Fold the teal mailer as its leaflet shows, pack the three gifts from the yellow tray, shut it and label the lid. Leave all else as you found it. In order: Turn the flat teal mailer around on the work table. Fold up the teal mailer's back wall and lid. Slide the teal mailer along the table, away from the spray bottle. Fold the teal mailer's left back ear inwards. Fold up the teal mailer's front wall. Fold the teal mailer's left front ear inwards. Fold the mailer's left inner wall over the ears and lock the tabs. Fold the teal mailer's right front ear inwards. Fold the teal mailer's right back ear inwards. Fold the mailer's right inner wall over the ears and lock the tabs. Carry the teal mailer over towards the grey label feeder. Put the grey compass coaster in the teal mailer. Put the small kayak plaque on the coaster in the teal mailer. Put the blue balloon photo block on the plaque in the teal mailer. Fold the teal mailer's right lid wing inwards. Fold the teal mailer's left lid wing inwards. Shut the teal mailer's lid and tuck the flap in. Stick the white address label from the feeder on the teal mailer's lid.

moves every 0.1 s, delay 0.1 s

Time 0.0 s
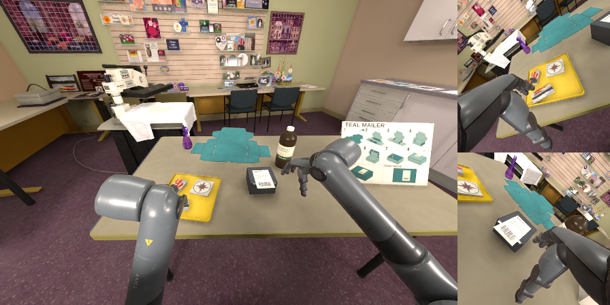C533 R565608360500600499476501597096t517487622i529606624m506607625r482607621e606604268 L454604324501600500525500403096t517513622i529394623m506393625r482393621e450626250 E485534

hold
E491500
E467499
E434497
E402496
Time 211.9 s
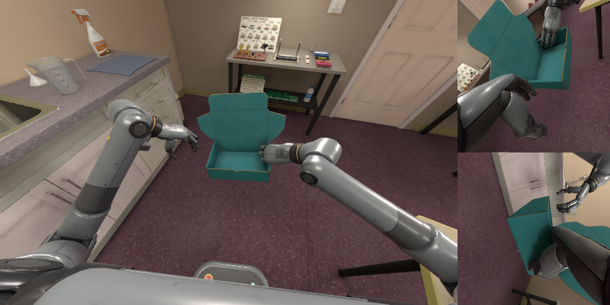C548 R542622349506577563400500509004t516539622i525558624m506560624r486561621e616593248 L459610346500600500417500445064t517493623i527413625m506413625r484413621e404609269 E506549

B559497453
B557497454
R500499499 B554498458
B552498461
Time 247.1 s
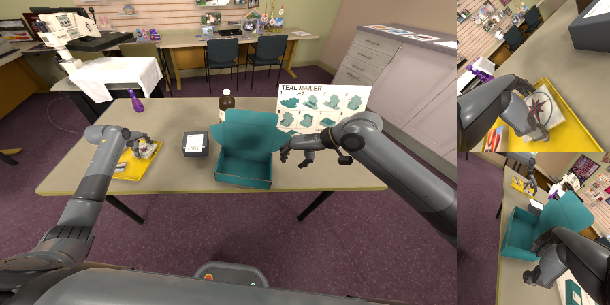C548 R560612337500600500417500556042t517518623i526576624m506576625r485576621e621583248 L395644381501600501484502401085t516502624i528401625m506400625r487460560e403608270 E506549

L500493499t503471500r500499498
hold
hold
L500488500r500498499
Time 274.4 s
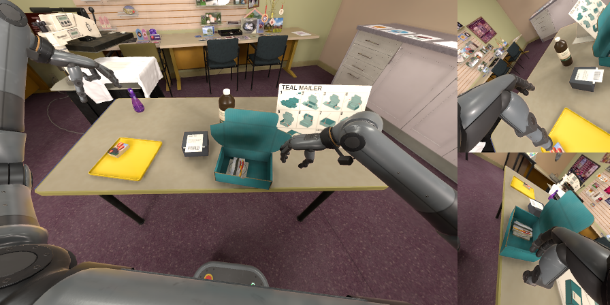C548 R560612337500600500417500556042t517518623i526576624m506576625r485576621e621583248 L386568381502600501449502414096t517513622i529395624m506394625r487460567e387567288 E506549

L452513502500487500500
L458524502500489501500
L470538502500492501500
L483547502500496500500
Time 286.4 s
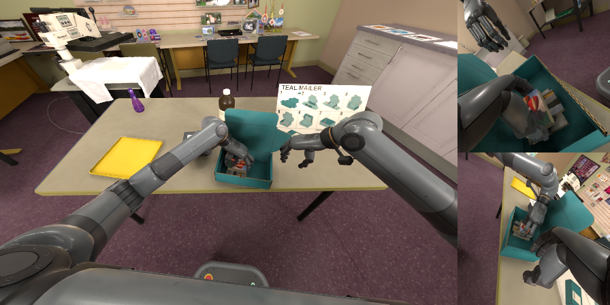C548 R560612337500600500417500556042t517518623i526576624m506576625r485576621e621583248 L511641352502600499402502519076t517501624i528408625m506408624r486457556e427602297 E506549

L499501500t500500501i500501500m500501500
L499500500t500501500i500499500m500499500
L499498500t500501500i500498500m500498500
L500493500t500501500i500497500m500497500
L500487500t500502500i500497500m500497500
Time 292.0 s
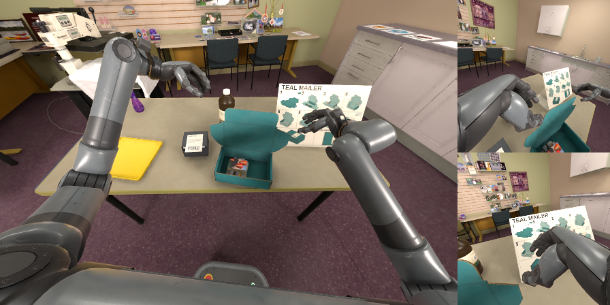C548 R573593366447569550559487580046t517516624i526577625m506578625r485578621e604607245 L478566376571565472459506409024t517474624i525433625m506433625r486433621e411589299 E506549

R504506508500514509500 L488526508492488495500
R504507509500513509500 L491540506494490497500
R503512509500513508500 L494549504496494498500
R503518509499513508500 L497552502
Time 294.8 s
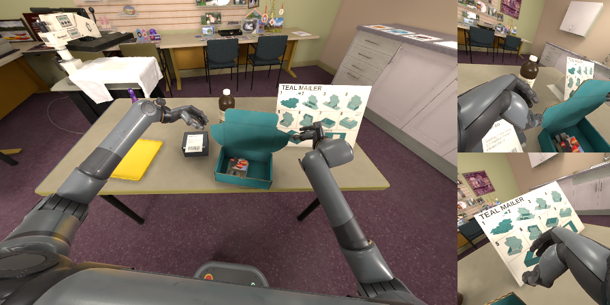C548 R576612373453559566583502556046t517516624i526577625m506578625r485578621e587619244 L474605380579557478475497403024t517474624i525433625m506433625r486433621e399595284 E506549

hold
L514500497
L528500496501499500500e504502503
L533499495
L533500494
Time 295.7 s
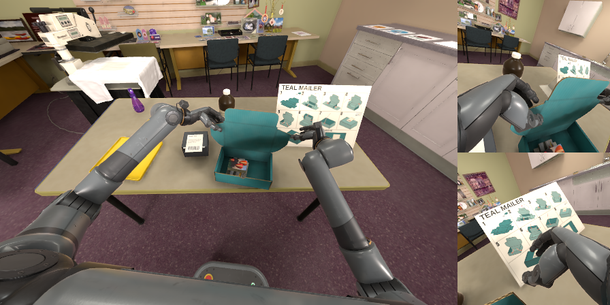C548 R576611373454558567583502556046t517516624i526577625m506578625r485578621e587619244 L494605376579557479476498403024t517474624i525433625m506433625r486433621e405597287 E506549

L519499497
hold
hold
hold
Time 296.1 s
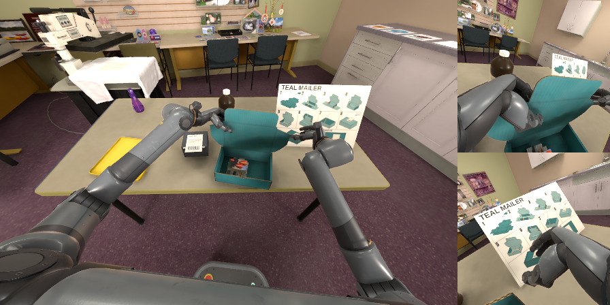C548 R576611373453558567583502556046t517516624i526577625m506578625r485578621e587619244 L503604375579557480476498403024t517474624i525433625m506433625r486433621e408599289 E506549

L500500499
hold
R499500500 L500500500t500495500i500505500m500505500r500505500
R496500500
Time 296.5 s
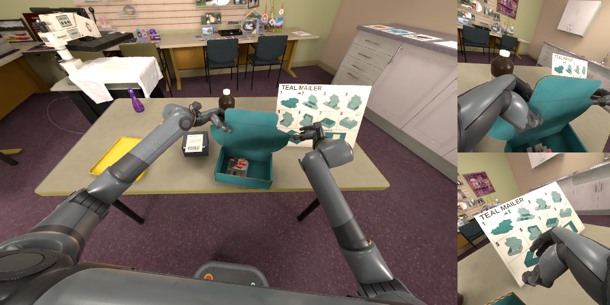C548 R576611373453558567583502556046t517516624i526577625m506578625r485578621e587619244 L503604374579557480476498403024t517474624i525433625m506433625r486433621e408599289 E506549

R493500501 Li499505500m500506500r500505500
R493500501 L500501500t500496500i499506500m500506500r500505500
R494500501 Lt500496500i499505500m500506500r500505500
R494500501 Lt500496500i499506500m500506500r500505500
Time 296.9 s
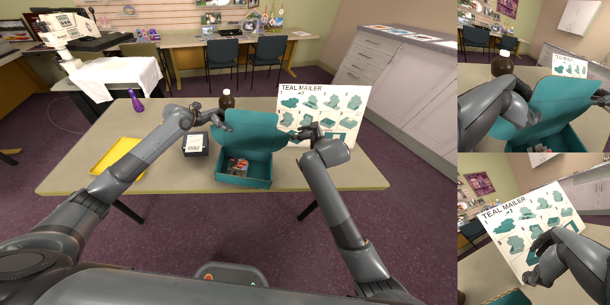C548 R573612373453558567583502556046t517516624i526577625m506578625r485578621e586619245 L503605375579557480476498403013t517469624i525439625m506439625r486438621e408599289 E506549

R494500501 Lt500496500i499506500m500506500r500505500
R493500501 Lt500495500i499506500m500506500r500505500
R495500501 Lt500495500r500505500
R498500500 Lt500499499i500502499m500501499r501506500
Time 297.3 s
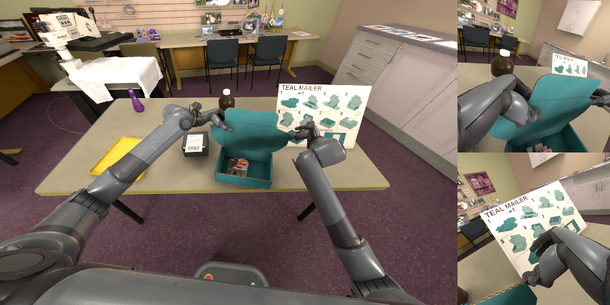C548 R571611373453558567583502556046t517516624i526577625m506578625r485578621e584620246 L503605375579557480476498403002t517464624i524446625m506447625r487444621e408599289 E506549

Lt501489496i499507497m500503498r501507500
Rt500500499 Lt502479491i499513494m500506496
Lt503472488i499516493m500508496r500505498
R499500498500502499500 L500501500r500506497
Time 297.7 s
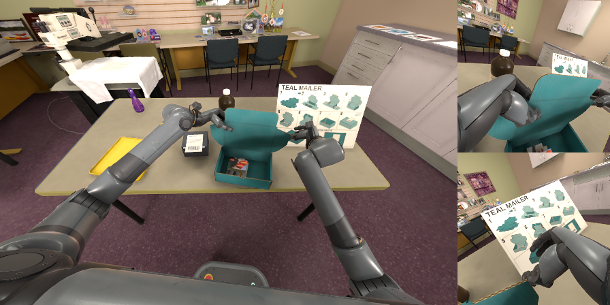C548 R570612373453558567583502556045t517516624i526577625m506578625r485578621e584620246 L503605375579557480476498403000t517463623i524448625m506448624r487450622e408599289 E506549

R499500495500504499500t500499500 L500504500t504473488
R498500490500508500500 L499505500
R497500485500514500500t500498501
R496499484500518500500e477509494
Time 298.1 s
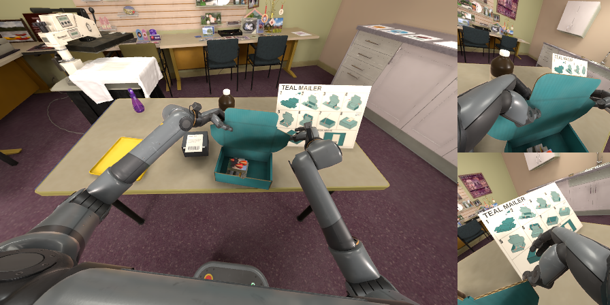C548 R570612371458559570586501551044t517517623i526577625m506578625r485578621e581621245 L503605375580557480476499403000t517462623i524448625m506449624r487450621e408599289 E506549

R495500486500519500500t500497500e478507498
R495500487500519500500t501496500e478506501
R493500486500519500500t501495500e486502504
R490500486500519499500t501494500e492500506
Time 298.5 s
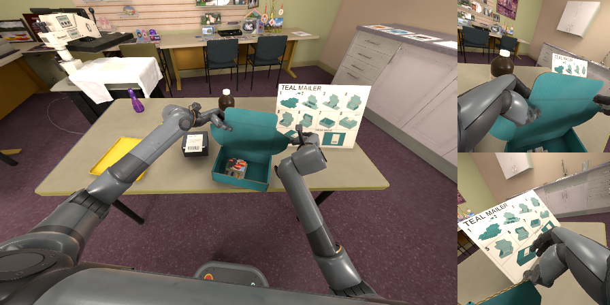C548 R570611364479559578597501525042t516519624i526577625m506578625r485578621e571625243 L502605375580557480476499403000t517462623i524449625m506449624r487450622e408599289 E506549

R488500485500517499500t501493500e492500508
R484500486500513500500e496500508
R480500488500508500500t501492500e499499506
R479500492499502499500
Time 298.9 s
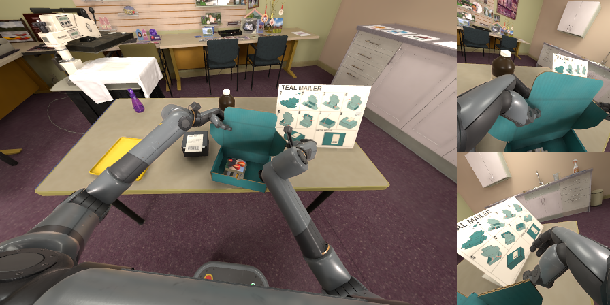C548 R567611357498558581600501502045t516517624i526577625m506578625r485578621e569625245 L502605375580557480476499403000t517462623i524448625m506449624r487450622e408599289 E506549

R478500495499498499500t501496500
R479500498500493500500
R481500501500487500500t500499500 L502504499
R486501503500483500500t500499500e506501489 L503504499
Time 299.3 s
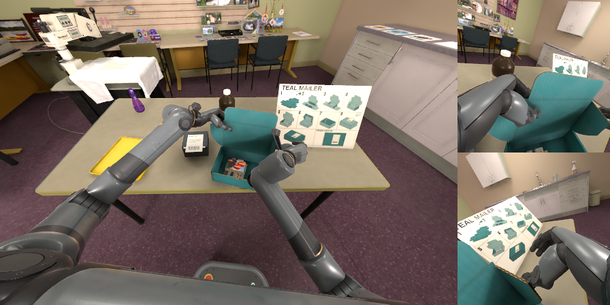C548 R557611355496559581600501505049t518513624i526577625m506578625r485578621e568625244 L502605375580557480476499403000t517462623i524448625m506449624r487450622e408599289 E506549

R491500504500482500500t500499500e511500488
R494500505500481500500e518497490
R495500506500481501500t500495500e521495492 Lr501507496
R496500506500481501500t499494501 L502504499
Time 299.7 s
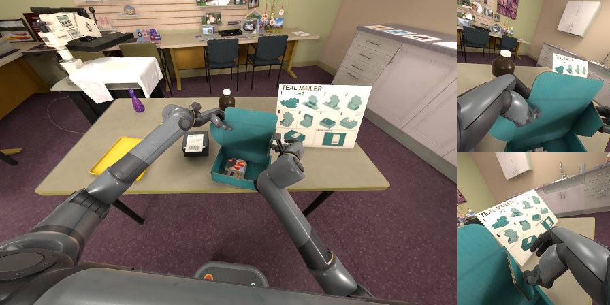C548 R552611356475559577595500531044t517518623i526577625m506578625r485578621e574625240 L502605375580557480476499403000t517462623i524448625m506449624r487450622e408599289 E506549

R498500507500481500500
R499501507500481500500t500495501
R499500506501481501500
R499500506501481501500e530486501
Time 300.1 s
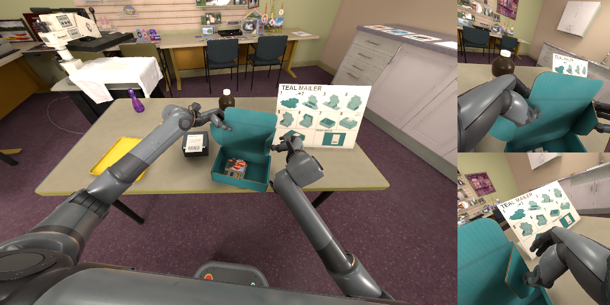C548 R550611359453559566582501557047t516514624i526577625m506578625r485578621e583622238 L502605375580557480476499403000t517462623i524448625m506449624r487450621e408599289 E506549

R499501507500481500500
R500501506500486500500t501499500
R500500503500494500500t501500500
hold
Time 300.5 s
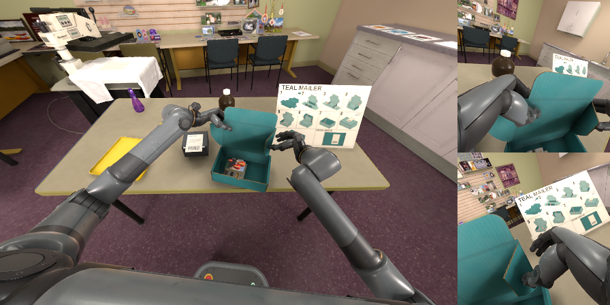C548 R549611361437558551564501577049t516512624i526577625m506578625r485578621e595615239 L502605375580557480476499403000t517462623i524448625m506449624r487450621e408599289 E506549

R500500500t501502499
hold
R495500501498497501500t501505500i500495500m500494500r500495500
R486498501494492502500t501506500
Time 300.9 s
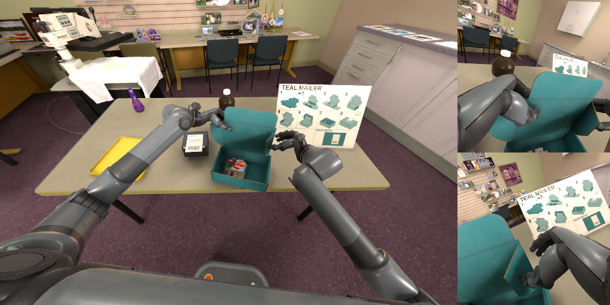C548 R549611361436558551563501578048t516513623i526577625m506578625r485578621e596615239 L502605375580557480476499403000t517462623i524448625m506449624r487450621e408599289 E506549

R483498503493489502500r500495500
R487499505497486502500t501504500i500495500m500494500r500495500
R491500506499484502500t501504500i500495500m500494500r500494500
R493500507500484501500t501500500m500494499r500495500
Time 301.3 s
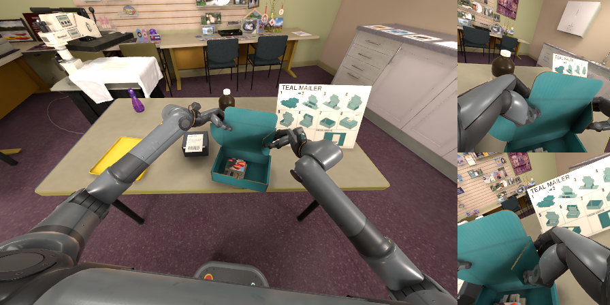C548 R543610361427559535549509587037t516519623i526572625m506571625r485572621e601610245 L502605375580557480476499403000t517462623i524448625m506449624r487450621e408599289 E506549

R494500506501489501500t501498500i500495500m500494499r500494500
R496500504500495501500i500495500m500494500r500494500
Rr501494500
R499501501i500495500m500496500r501494500
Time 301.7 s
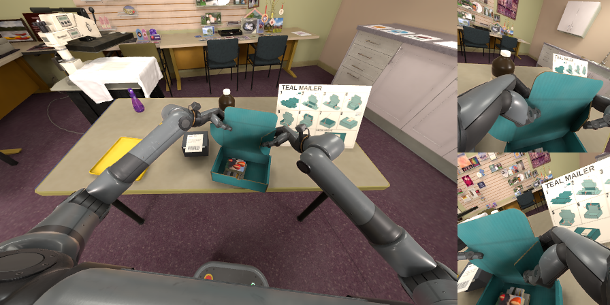C548 R540610363421558522533509594030t516518623i525566625m506564624r486565621e605605249 L502605375580557480476499403000t517462623i524448625m506449624r487450621e408599289 E506549

R498501501i500495500m500500499r500499500
R498500501i500495500
R498500501i500495500m500501500
R497500502t501507500i500498499m500499500r500498499
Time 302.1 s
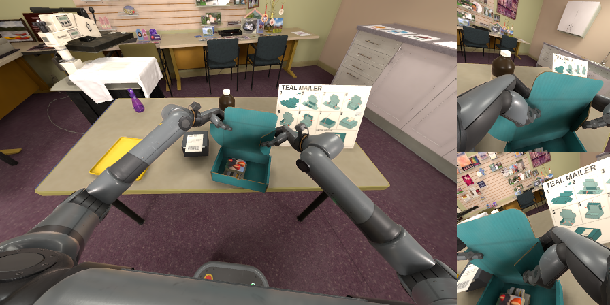C548 R539610364421558522533509594028t516518623i525561625m506562624r486563622e605605250 L502605375580557480476499403000t517462623i524448625m506449624r487450621e408599289 E506549

Rt502518497i499492497m500496499r500497499
R498500501t503528493i499488494m500493497r500496499
R498500501t503527492i499485494m500493497r500496499
Rt502520494i499483494m500491497
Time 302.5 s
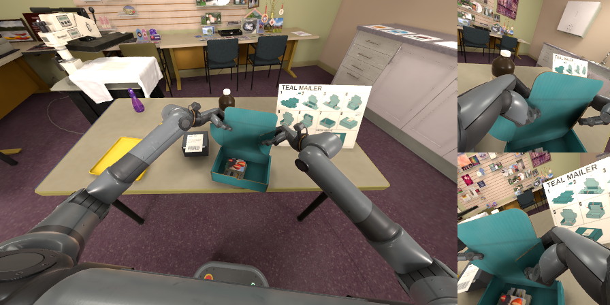C548 R539610364422558522534509594013t517529622i524557624m506560623r486561621e604605251 L502605375580557480476499403000t517462623i524448625m506449624r487450621e408599289 E506549

Rt501513496i499484494m500492498r500497499
Ri499484494m500492498
R499500500t501516494i499483493m500491497 L502504499
R499501500t501518494i499483493 L500504500t502486495i499508497m500503499r500504498
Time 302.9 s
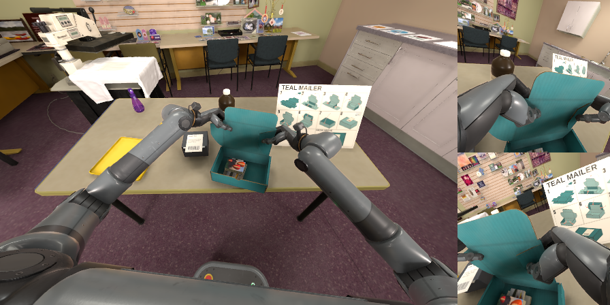C548 R539610364422558523534509594003t517535621i524553623m506555623r487557620e604606251 L502605375580557480476499403000t517462623i524448625m506449624r487450621e408599289 E506549

R499502500m500491497r500499500 L496504501498499501500t500499500i500500501m500501500r500501500
R498503500 L492504502498498501500t500501500i500499500m500499500r500499500
R498504500 L489504503498497501500t500501500i500498500m500498500r500499500
R499505500 L487503504t499501499i500497499m500497499r500497500
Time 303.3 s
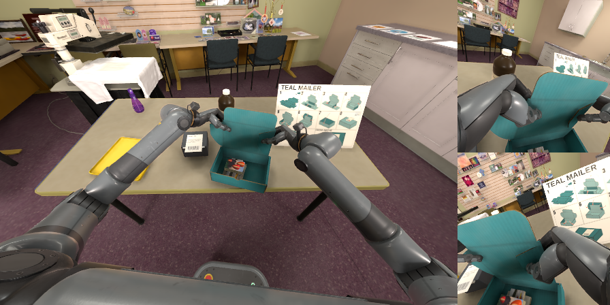C548 R538610365421557523534509594003t517534622i524552624m506553624r487556620e604606251 L500606375579557480477497403001t518465624i524448625m506448625r487448622e407599289 E506549

R499507500t502520492r500499500 L487501504499498500500t499501499i500495500m500497500r500497500
L479501506498495501500t499507499i501487499m500490500r499488499
L465502510496491502500t500514500i501484500m500489500r499484500
L458505513496487502500t500517500i502483500m500485500r498480500
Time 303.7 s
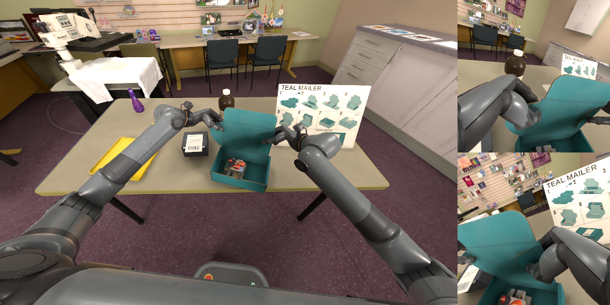C548 R538610365421557523533509594003t517533622i524552624m506553624r487556620e604606251 L492606378580558484484494401011t517469623i525441625m506441624r486442621e405598287 E506549

L460508515499484501500t500514500i501484500m500484500r499488500
L469509516500483501500t500507500i501490500m500487500r499490500
Rt501520493i499485493r500498500 L477509518500482502500
L487508521500481501500
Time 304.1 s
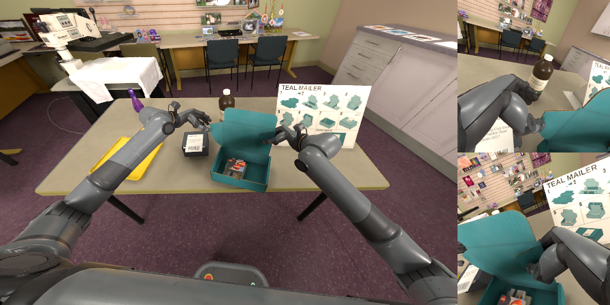C548 R539610365421557523533509594003t517533622i524552623m506553624r487556620e604606251 L476609385580560502508492401044t517484623i526423625m506424624r485425621e400599281 E506549

L497507522500481501500
L506506518500481502500
Rr500497499 L511505510500481502500
L512503499501481501500
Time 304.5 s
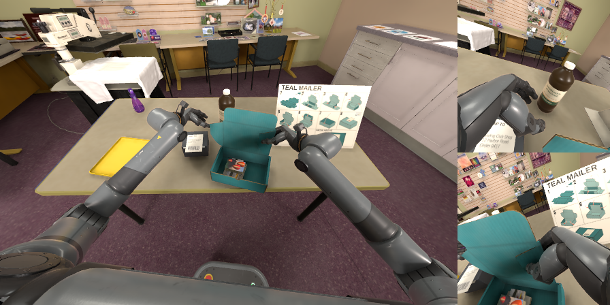C548 R539610365421557523533509594003t517533622i524551623m506553623r487555620e604606251 L475612394575562524536493407046t517485623i526423625m506422624r485422621e407605282 E506549

L509501489501482501500
L503500485500482502500
L498500484500481502500
L498500485501482501500
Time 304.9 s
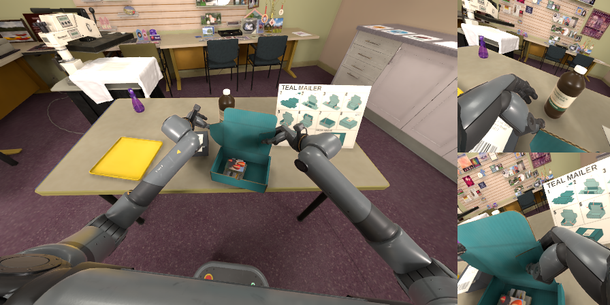C548 R539610365421557523533509594003t517533622i524551623m506553623r487554620e604606251 L477612390563563545561495421044t517483623i526423625m506422624r485422621e417613278 E506549

L500500486500482501500
Rt500521493i499486494 L501500486500482502500t500504501
L502500485500482502500e517506497
L505501483500483501500t501507501e516505497
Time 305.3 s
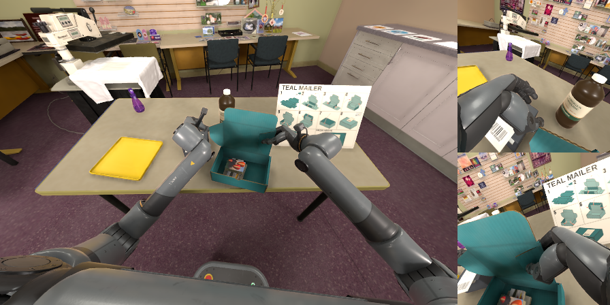C548 R539610365421557523533509594003t516533622i524551624m506553623r487554620e604606251 L474611384547564561580497440041t516480623i526423625m506422624r485422621e425618274 E506549

L508501481500486501500
L512501481500490501500t501509500
R498507500 L515501482
L517500485499500501500t501507500
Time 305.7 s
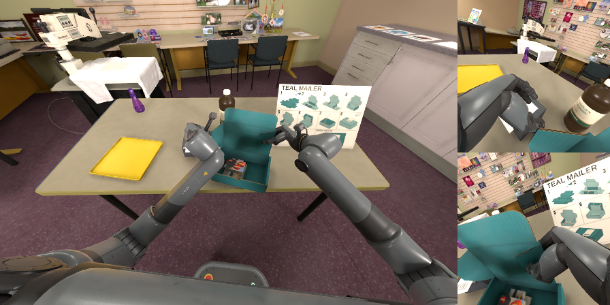C548 R539611365421557523533509594003t516533622i524551624m506553624r487554620e604606251 L476610376535563569590498456045t516484624i526423625m506422624r485422621e431621271 E506549

L519500488499504501500
L519500492499509500500
L517501495499514499500e489500496
L513501498500518498500t500501499e483498496
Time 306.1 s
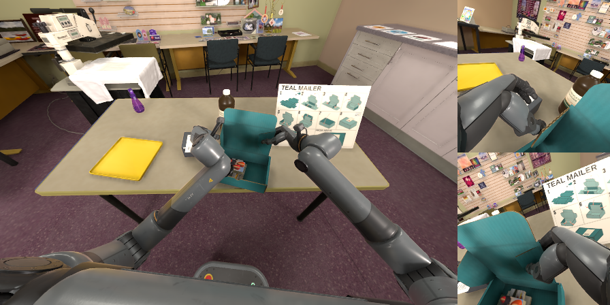C548 R538611365421557523533509594003t516533622i524551624m506553624r487554620e604606251 L483610370541564565585498448048t517487624i526423625m506422624r485422621e433622269 E506549

L510501501500519498500e482497496
Rt500521492r500496498 L508501503499519499500e482495498
L506501505499519499500e481494500
L505500505500518498500e480493502
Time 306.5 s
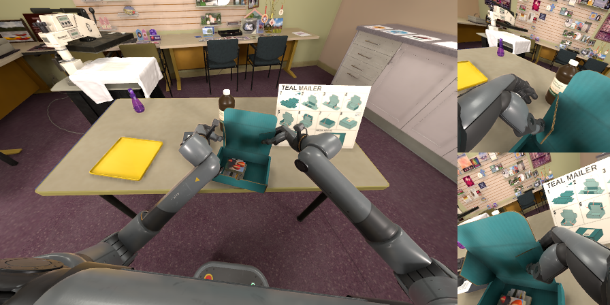C548 R539611365421557523533509594003t516533622i524551624m506553624r487554620e604606251 L488610370559563550567496426045t517484623i526423625m506422624r485422621e425620268 E506549

L504501505500518498500
L504500506499518499500t500503501
L503500507499518499500
L504501506500519498500
